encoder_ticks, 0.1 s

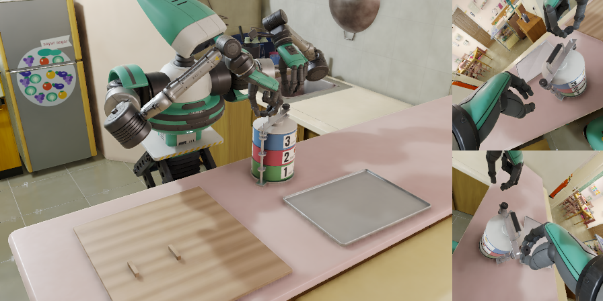R joints 99 22 -55 98 94 -88 5, 432 51 239, 0 1 -100, 30 95 0, 17, tips 15 31 124, 24 62 125, 6 64 125, -10 43 56, -22 42 51. L joints 88 75 -25 140 97 -111 60, 318 238 240, 0 1 -100, -100 -1 0, 14, tips 15 -32 125, 23 -61 126, 6 -61 125, -10 -40 66, -21 -39 60. Torso joints 226. Base. Camera 1362 -645 701, -76 47 -45, 53 85 -1
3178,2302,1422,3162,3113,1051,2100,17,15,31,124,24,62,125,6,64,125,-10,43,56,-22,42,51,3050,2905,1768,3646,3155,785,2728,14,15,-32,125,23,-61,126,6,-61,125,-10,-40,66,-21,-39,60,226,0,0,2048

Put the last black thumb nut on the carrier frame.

3173,2304,1420,3166,3113,1051,2101,2,16,45,120,23,55,123,6,57,122,-11,43,56,-22,42,51,3051,2904,1768,3646,3155,784,2728,13,15,-32,124,23,-61,126,6,-61,125,-10,-40,66,-21,-39,60,226,0,0,2048
